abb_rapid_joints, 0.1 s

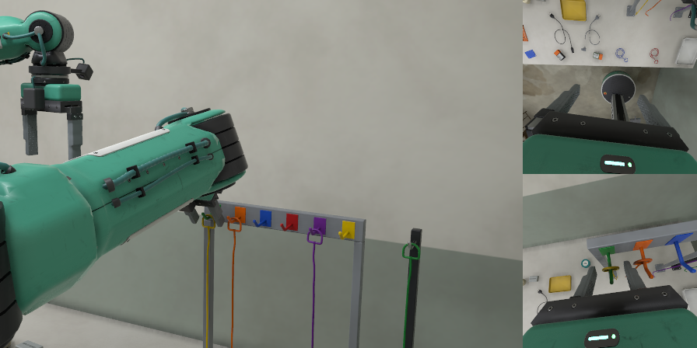R joints 97 -9 -108 46 -104 55 -125, 842 125 1260, 63 9 -77, 16 -99 2, 52. L joints 121 47 -100 102 -67 98 -125, 548 244 1421, 0 0 -100, 0 -100 0, 110. Torso joints 865. Camera -128 -662 1574, 82 55 -17, 56 -83 3
T_ROB_R: MoveAbsJ [97.3,-8.6,-107.7,45.5,-104.2,55.5,-125.2], vmax, fine, tool0;
T_ROB_R: g_MoveTo 52.1;
T_ROB_L: MoveAbsJ [121.3,47.2,-100.1,102.4,-66.8,98.2,-124.9], vmax, fine, tool0;
T_ROB_L: g_MoveTo 110.0;
Set_torso [865.4];

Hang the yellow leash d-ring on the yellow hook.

T_ROB_R: MoveAbsJ [96.2,-9.5,-107.8,42.9,-104.2,54.5,-126.5], vmax, fine, tool0;
T_ROB_L: MoveAbsJ [121.3,47.2,-100.1,102.5,-66.7,98.2,-124.8], vmax, fine, tool0;
